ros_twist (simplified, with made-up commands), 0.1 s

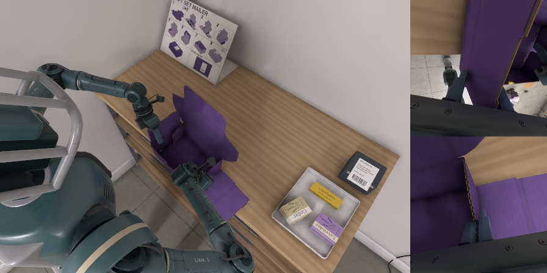R 437 -115 870, 54 -4 -84, -8 -100 0, 3. L 397 124 948, -7 -38 -92, -12 -92 38, 41. Base. Camera 126 -406 1811, 39 38 -84, 68 -74 -2

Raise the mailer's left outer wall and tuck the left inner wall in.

right_twist: {linear: {x: 0.000, y: 0.000, z: 0.000}, angular: {x: 0.00, y: 0.00, z: 0.00}}
right_gripper: {position: 0.001}
left_twist: {linear: {x: -0.067, y: 0.035, z: 0.018}, angular: {x: -0.10, y: -0.26, z: 0.11}}
left_gripper: {position: 0.040}
cmd_vel: {linear: {x: 0.000, y: 0.000}, angular: {z: 0.00}}
